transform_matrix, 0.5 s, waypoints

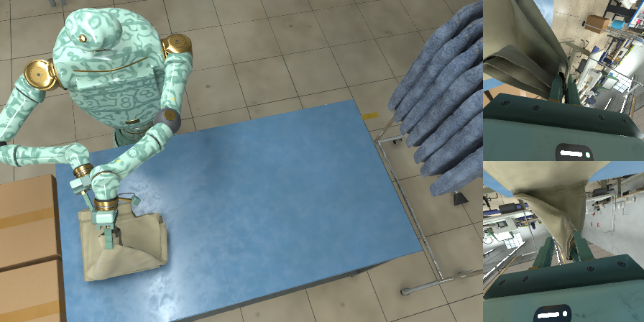R 541 -154 212, 95 21 -24, -21 98 -1, 40. L 710 -115 318, 74 -20 -64, 65 -3 76, 6. Base. Camera 1048 144 1497, -39 16 -91, 28 96 6
right matrix: -0.237 -0.213 0.948 0.541 -0.057 0.977 0.205 -0.154 -0.970 -0.006 -0.244 0.212; gripper: 0.040
left matrix: 0.173 0.648 0.741 0.710 0.980 -0.034 -0.198 -0.115 -0.103 0.760 -0.641 0.318; gripper: 0.006
base: 0.000 0.000 0.000

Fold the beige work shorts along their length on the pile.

right matrix: -0.243 -0.159 0.957 0.559 -0.045 0.987 0.153 -0.140 -0.969 -0.005 -0.247 0.220; gripper: 0.056
left matrix: 0.172 0.647 0.742 0.710 0.980 -0.034 -0.198 -0.115 -0.103 0.761 -0.640 0.318
